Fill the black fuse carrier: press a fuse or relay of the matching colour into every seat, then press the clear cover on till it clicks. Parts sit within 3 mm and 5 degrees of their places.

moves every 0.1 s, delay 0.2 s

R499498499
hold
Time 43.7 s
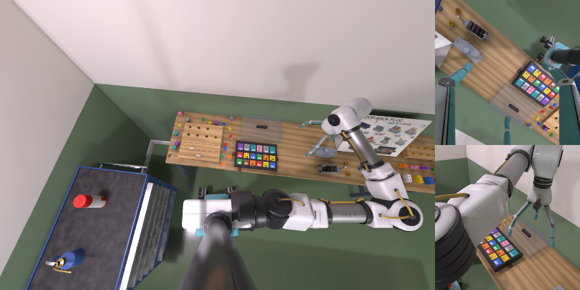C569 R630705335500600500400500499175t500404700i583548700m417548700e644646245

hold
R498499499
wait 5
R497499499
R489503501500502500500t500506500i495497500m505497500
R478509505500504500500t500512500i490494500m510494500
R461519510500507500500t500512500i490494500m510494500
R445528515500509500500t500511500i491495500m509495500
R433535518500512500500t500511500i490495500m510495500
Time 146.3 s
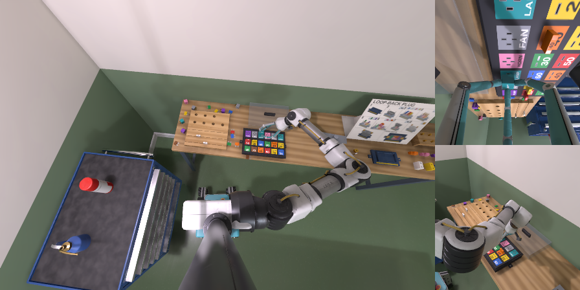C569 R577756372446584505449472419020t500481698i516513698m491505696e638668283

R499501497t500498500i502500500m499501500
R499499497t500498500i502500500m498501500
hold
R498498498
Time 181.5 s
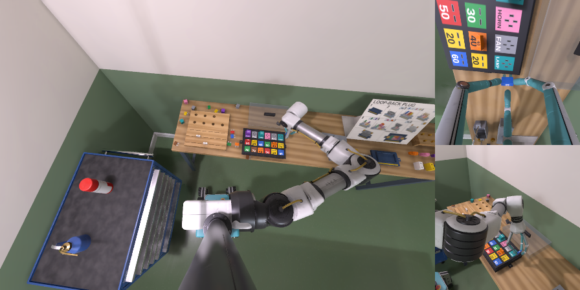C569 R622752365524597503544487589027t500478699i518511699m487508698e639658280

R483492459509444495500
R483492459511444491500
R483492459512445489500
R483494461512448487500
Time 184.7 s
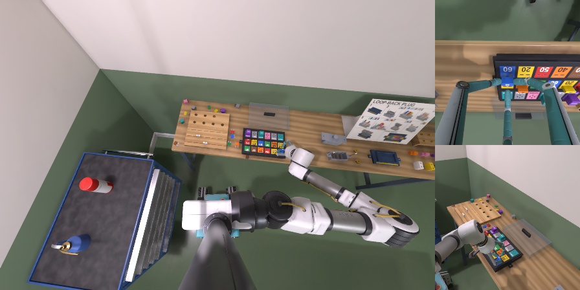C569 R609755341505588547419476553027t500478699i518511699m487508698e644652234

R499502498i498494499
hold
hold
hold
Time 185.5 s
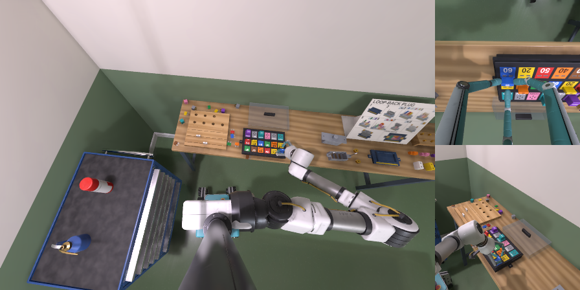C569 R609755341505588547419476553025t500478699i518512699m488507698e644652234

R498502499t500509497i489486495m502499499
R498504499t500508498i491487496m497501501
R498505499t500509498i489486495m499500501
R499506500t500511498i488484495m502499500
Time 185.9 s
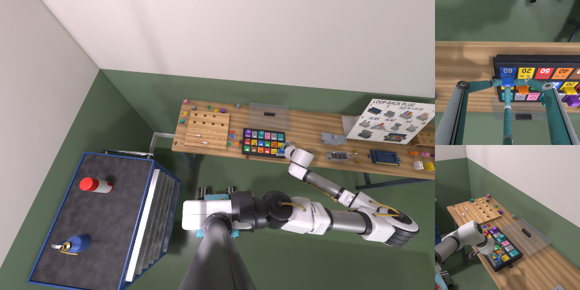C569 R609756341505588547419476553019t500480698i517512699m495503694e644653234

R499506500t500511497i487484494m504498498
Rt500512497i488484495m503498499
hold
hold
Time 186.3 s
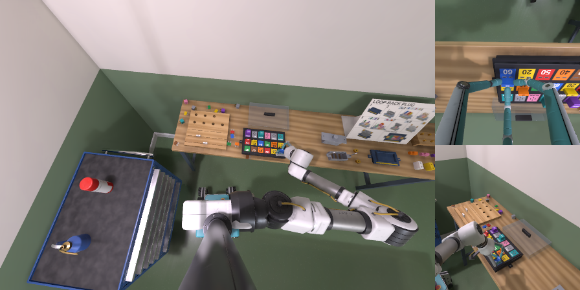C569 R609757341505588547419476553018t500479698i516512699m495503695e644653235

Rt500506499i494492498m501499500
R499501499t500499500i499500500m500500499
Ri501500500m499500500
R499499500t500498500i502500500m499501500
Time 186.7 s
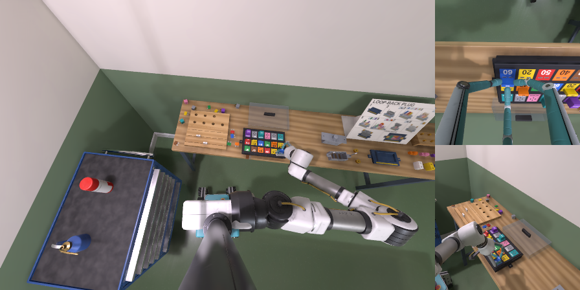C569 R609757341505588547419476553020t500479699i516513699m495503695e644653235

Ri502500500m498501500
hold
hold
R498497499
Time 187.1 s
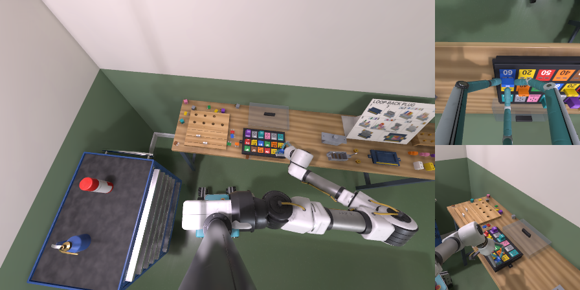C569 R609757341505588547419476553024t500477699i519514699m493504695e644653235

R498495499499500500500
R499492500497500500500
R500488501493500500500i499499500
R500486503488501501500
R500487503483501502500
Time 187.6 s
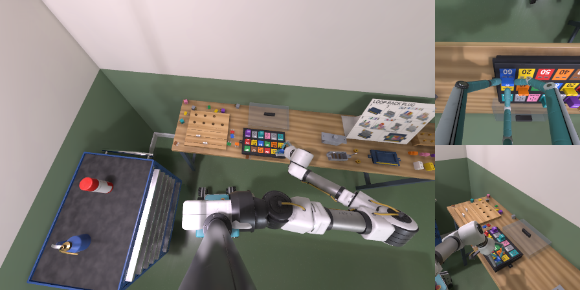C569 R609756341505589546419477554024t500477699i519514699m492504695e644652235

R499489503480501503500t500502500
R498493503479500503500t500501500i501500500m493504502
R498495503480500503500i502499500m490506503
R498497502486500502500t500499501m490506504
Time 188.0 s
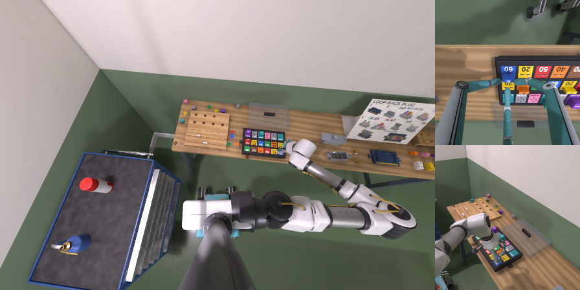C569 R609753341504595532420484557023t500477699i518513699m492504695e645653240

Rt500498501
Rm497502501
Ri501500500
hold
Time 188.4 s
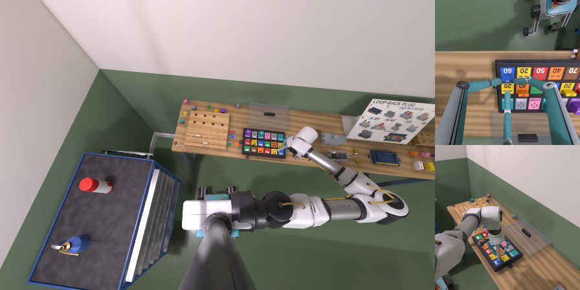C569 R609752340501599514420492559033t500477700i520512699m481511699e645655249

R499499499m499500500
hold
hold
R499499497
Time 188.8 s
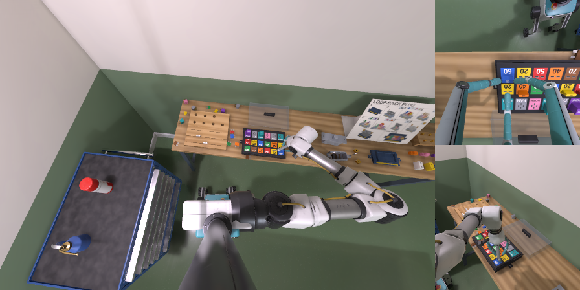C569 R609752340501599514420492560035t500476700i521512699m480512699e645655250

hold
hold
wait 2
R499501501t500503500i498499500m502499500
R499502502t500509500i493496500m507496500
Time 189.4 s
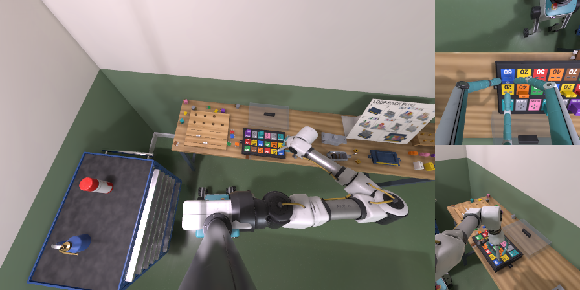C569 R609753340501599514420492560035t500476700i521512699m480512699e645655249

R499503503499500499500t500501500i499499500m501500500
R499503503t500511497i487492496m513493496
R498502502t500503500i499499500m501499500
R498502501t500503500i498499501m502499501
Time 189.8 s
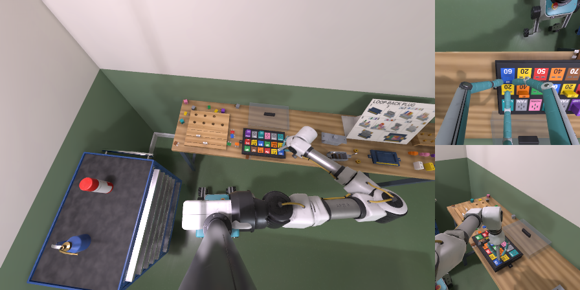C569 R609754341502599513420493560022t500483699i515508698m485509698e645656251

R498503498t500501500i499500500m501499500
R499506495t500516494i479488491m521488491
R499510494t500527488i466480482m535480482
R498511495t500525488i468482482m532482482
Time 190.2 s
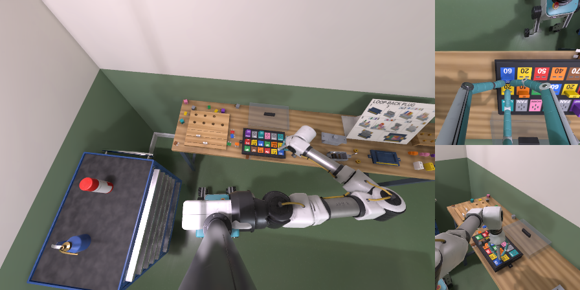C569 R609754341502599513420494560011t500489698i510506697m490506698e645656252

R498510495t500517493i476486488m524486488
Rt500513495i481488491m521488490
R499508497t500490505i508504505m493504504
Rt500494503i501500502m501499501
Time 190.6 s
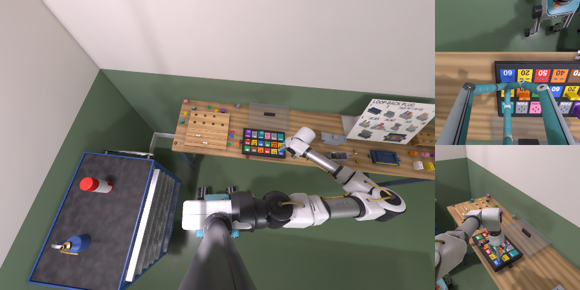C569 R609756341502599514420493559000t500496694i503503694m496503696e645656252

Rt500503500i491494497m511494496
Rt500507498i487491495m516491493
R499500498t500516494i477486489m526485486
R498490499t500528487i463478477m540478474
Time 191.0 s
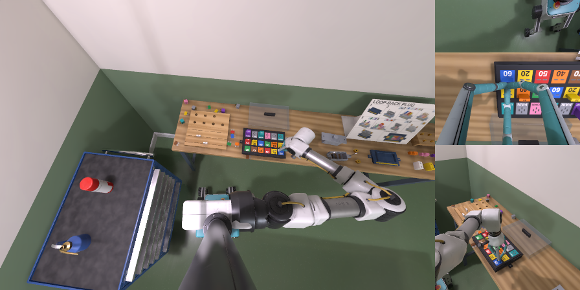C569 R609756341502599514420494559000t500495695i504503696m495502697e645656252

R487483503500493500500t500529485i462477475m542477472
R468480511499481499500t500529486m541478473
R447484519498469499500t500492505i507501505m497504503
R443490521497467499500t500492506i516500506
